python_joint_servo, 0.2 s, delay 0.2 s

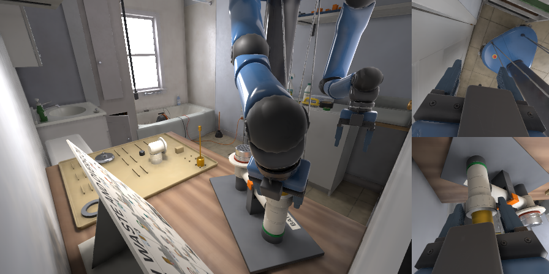R joints 5 49 33 16 -108 30, 589 -200 992, -42 29 -86, -56 -83 -1, 66. L joints -15 -22 130 0 -101 -25, 309 155 970, 11 -3 -99, -64 -77 -5, 70. Torso joints 816. Base. Camera 925 -356 1268, -92 0 -39, 0 100 -1
right.servo_j([0.081, 0.849, 0.572, 0.273, -1.890, 0.531])
right.gripper.move(0.066)
left.servo_j([-0.265, -0.392, 2.274, -0.004, -1.763, -0.434])
left.gripper.move(0.070)
torso.move(0.816)
base.move(0.000, 0.000, 0.000)

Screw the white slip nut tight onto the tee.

right.servo_j([0.072, 0.870, 0.531, 0.250, -1.879, 0.482])
right.gripper.move(0.054)
left.servo_j([-0.263, -0.391, 2.273, -0.003, -1.764, -0.435])
